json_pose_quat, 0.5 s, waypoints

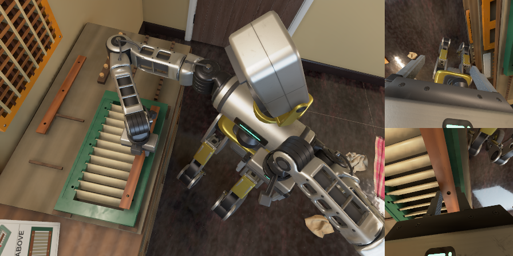R 326 -252 92, 0 0 -100, -50 87 0, 33. L 216 103 285, 0 0 -100, 0 -100 0, 110. Base. Camera 527 28 950, -41 -22 -89, -65 75 12
{"right": {"position": [0.326, -0.252, 0.092], "rotation": [0.002, -0.258, 0.966, 0.000], "gripper": 0.033}, "left": {"position": [0.216, 0.103, 0.285], "rotation": [0.000, 1.000, 0.001, 0.000], "gripper": 0.110}, "base": [0.000, 0.000, 0.000]}

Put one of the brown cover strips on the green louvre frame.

{"right": {"position": [0.324, -0.240, 0.075], "rotation": [0.004, -0.259, 0.966, 0.001], "gripper": 0.023}}
